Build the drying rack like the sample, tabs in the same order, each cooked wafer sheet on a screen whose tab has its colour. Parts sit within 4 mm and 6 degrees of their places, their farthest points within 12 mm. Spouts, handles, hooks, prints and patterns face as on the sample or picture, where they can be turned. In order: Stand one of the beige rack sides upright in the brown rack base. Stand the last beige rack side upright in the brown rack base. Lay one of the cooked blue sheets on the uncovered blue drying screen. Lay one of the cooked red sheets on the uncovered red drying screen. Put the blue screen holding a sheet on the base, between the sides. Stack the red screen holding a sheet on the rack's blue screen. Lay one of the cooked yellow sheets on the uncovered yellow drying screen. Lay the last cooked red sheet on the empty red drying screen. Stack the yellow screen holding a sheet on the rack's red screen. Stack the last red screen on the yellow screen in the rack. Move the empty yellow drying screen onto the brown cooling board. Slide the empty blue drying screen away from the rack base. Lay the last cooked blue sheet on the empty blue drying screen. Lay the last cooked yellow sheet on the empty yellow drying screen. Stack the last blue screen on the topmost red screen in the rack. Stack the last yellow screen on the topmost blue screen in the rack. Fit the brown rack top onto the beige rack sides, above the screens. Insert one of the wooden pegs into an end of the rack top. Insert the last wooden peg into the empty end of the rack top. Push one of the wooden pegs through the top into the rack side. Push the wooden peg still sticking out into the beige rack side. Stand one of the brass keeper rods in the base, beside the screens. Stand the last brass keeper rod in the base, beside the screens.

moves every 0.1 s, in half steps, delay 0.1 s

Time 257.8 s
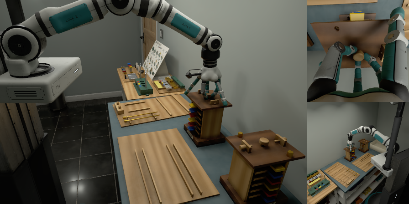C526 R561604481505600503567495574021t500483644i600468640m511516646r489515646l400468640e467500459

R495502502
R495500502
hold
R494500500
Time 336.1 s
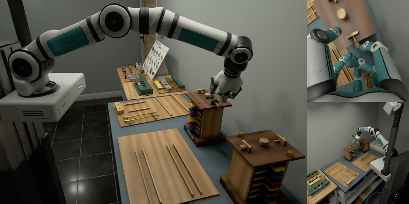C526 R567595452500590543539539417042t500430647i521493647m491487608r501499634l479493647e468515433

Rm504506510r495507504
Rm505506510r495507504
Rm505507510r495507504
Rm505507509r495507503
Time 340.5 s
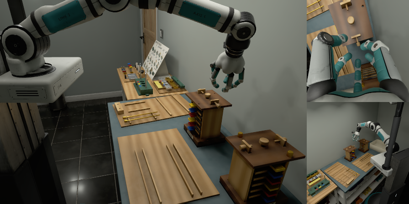C526 R566578453499592538559532425056t500449647i523493647m517523646r483523646l477493647e468496435

R493520512484422475500
R491520512486420475500
R491518512485420477500
R492518510486420480500
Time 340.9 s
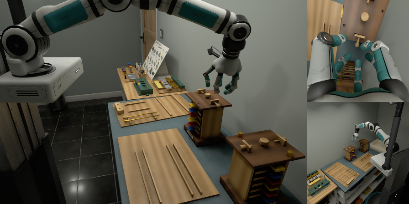C526 R565584455498596528594511468056t500449647i523493647m517523646r483523646l477493647e468496439

R496516511486418482500
R495516509485418483500
R494514510486418486500
R494514510485420488500
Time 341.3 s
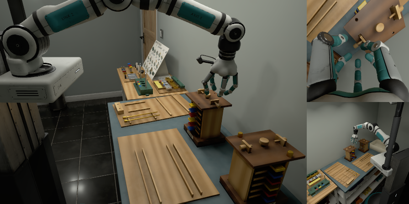C526 R565588457498599516596497527056t500449647i523493647m517523646r483523646l477493647e468496444

R496514511485418490500
R498510512487418491500
R496510511486418492500
R496510511485418494500
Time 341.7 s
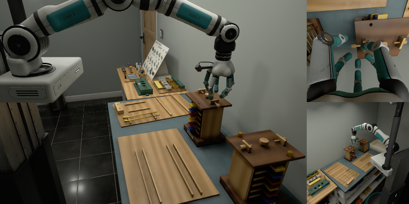C526 R564591460500600505563496578056t500449647i523493647m517523646r483523646l477493647e467496448

R498508512484418496500
R498508512486422497500
R498506512487428499500
R497504507489444500500
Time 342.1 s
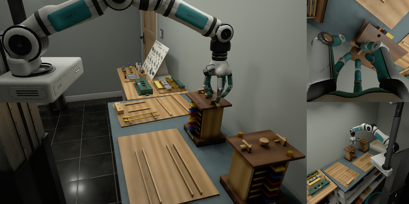C526 R564594463504600495507505600056t500449647i523493647m517523646r483523646l477493647e467496452

R498502506492460499500
R497500501496480500500
hold
R499498497500500500500
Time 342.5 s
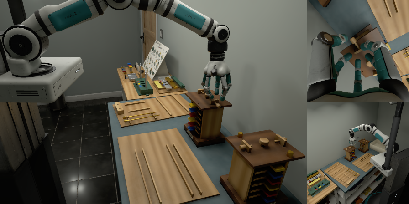C526 R564595464506599490477511597056t500449647i523493647m517523646r483523646l477493647e466496454

hold
R496500499
R498514499504500500500
R501528498508500501500
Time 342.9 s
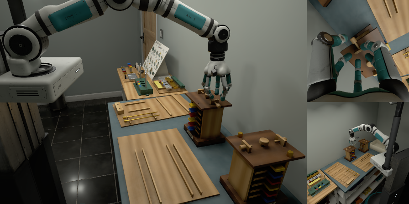C526 R565595464506599490476511596056t500449647i523493647m517523646r483523646l477493647e467496454

R500534496506500500500
R498532495
R498520495
R497512492
